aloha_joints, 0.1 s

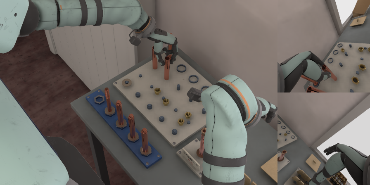R joints 31 13 -18 121 62 -142 86, 449 -130 269, 0 0 -100, 100 0 0, 81, tips 13 -10 103, 18 89 104, 3 90 105. L joints 41 43 -47 61 98 -47 -3, 558 255 73, -10 -22 -97, -91 43 0, 5, tips 13 -26 105, 13 -51 105, 5 -37 62. Torso joints 376. Base. Camera 2 -404 998, 35 52 -78, 80 -61 -4
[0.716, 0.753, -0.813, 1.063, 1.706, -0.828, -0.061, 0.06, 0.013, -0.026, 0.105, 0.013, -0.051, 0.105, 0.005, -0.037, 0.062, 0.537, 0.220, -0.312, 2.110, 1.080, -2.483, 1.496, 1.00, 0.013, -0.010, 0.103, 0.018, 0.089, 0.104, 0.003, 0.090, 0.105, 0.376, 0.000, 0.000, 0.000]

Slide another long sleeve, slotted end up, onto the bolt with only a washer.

[0.715, 0.754, -0.813, 1.066, 1.705, -0.828, -0.059, 0.00, 0.014, -0.035, 0.102, 0.014, -0.044, 0.103, 0.005, -0.037, 0.060, 0.537, 0.220, -0.312, 2.111, 1.080, -2.484, 1.496, 1.00, 0.013, -0.010, 0.103, 0.018, 0.089, 0.104, 0.003, 0.090, 0.105, 0.376, 0.000, 0.000, 0.000]
